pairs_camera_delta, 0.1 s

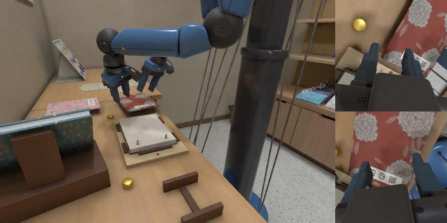R -95 -102 811, -41 82 40, 58 -10 81, 64. L -178 -59 712, -3 66 75, 63 -57 53, 38. Base. Camera 323, 0 -92 -40

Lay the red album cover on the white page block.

R: position x=+4 y=-2 z=+8 rotation rx=+3.8 ry=+14.9 rz=+8.5 grip=+3 | L: position x=-12 y=-15 z=+38 rotation rx=-1.1 ry=+13.4 rz=+3.7 grip=-3 | base forward=+0 left=+0 turn_left=+0.0
